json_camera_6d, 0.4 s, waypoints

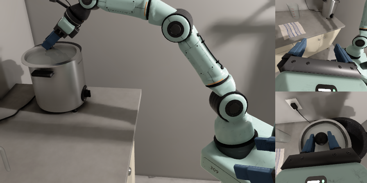R -320 -177 1002, -74 58 34, -2 -53 85, 43. L 234 135 570, -68 6 73, 66 -40 64, 94. Camera 692, -1 -85 -53
{"right": {"position": [-0.320, -0.177, 1.002], "rotation": [-0.672, -0.620, -0.406, -0.022, -0.530, 0.847], "gripper": 0.043}, "left": {"position": [0.234, 0.135, 0.570], "rotation": [-0.333, -0.915, -0.228, 0.655, -0.399, 0.642], "gripper": 0.094}}

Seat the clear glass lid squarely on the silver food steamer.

{"right": {"position": [-0.325, -0.185, 1.014], "rotation": [-0.672, -0.638, -0.376, 0.030, -0.531, 0.847], "gripper": 0.033}, "left": {"position": [0.235, 0.135, 0.569], "rotation": [-0.331, -0.916, -0.227, 0.656, -0.397, 0.643], "gripper": 0.094}}
